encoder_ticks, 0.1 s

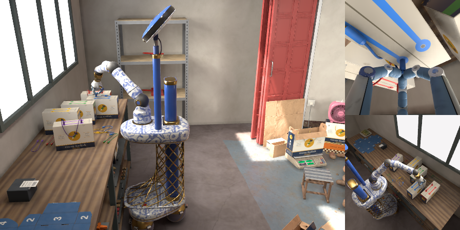R joints 26 42 -36 76 33 48 -81, 495 -469 212, 27 -28 -92, 95 25 20, 3, tips 0 -11 131, 7 5 131, -7 4 131. Torso joints 571. Base. Camera -34 2240 1039, -6 -93 -36, -100 7 -1
2339,2521,1637,2916,2427,2599,1132,3,0,-11,131,7,5,131,-7,4,131,571,0,0,2048

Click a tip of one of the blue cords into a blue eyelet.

2330,2523,1619,2915,2440,2606,1124,24,0,-19,132,18,10,132,-16,10,132,571,0,0,2048
